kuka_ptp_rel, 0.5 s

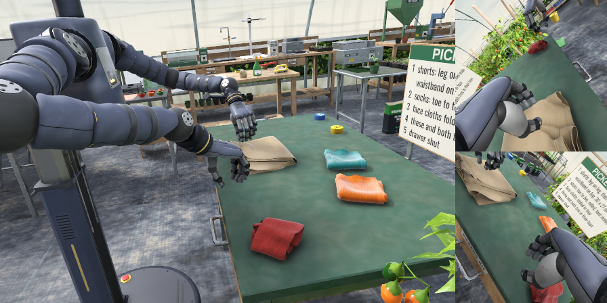R joints 28 82 -58 130 39 -34 38, 413 -267 956, 10 5 -99, 88 47 11, 25, tips 15 27 124, 21 66 125, 4 67 125, -13 67 121, -27 69 109. L joints 49 43 -65 93 97 -50 -51, 508 94 932, 4 -21 -98, -17 96 -21, 27, tips 15 -26 124, 21 -67 125, 4 -68 125, -13 -68 122, -28 -70 109. Torso joints 786. Base. Camera 356 -955 1317, 8 92 -38, 99 -13 -9

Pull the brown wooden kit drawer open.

R: PTP_REL {A1 -0.58, A2 0.91, A3 0.03, A4 1.06, A5 -1.42, A6 0.33, A7 1.41}
R: GRIP(24.4)
L: PTP_REL {A1 -0.19, A2 0.68, A3 0.01, A4 1.26, A5 -0.35, A6 0.40, A7 0.56}
L: GRIP(26.3)
SET_base({forward -13.3, left -0.1, turn_left 0.67})
